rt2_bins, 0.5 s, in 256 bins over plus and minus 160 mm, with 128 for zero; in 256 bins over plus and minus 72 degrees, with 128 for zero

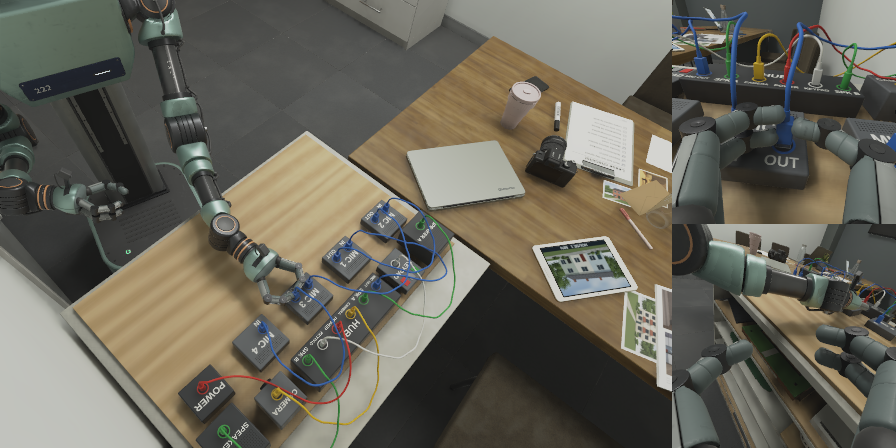R 398 -20 92, 40 90 -16, 88 -33 33, 55, tips 0 -37 134, 12 35 135, -12 36 135. L 816 240 61, 92 36 -13, 37 -93 2, 7, tips 0 15 129, 12 -7 130, -12 -12 130. Base. Camera 1164 44 1006, -42 34 -84, 52 85 8

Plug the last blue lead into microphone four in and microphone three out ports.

0 127 128 128 128 128 128 143 128 128 128 128 128 128 128 128 128 127 128 121 127 130 128 255 128 128 128 128 128 128 128 128 128 128 128 128
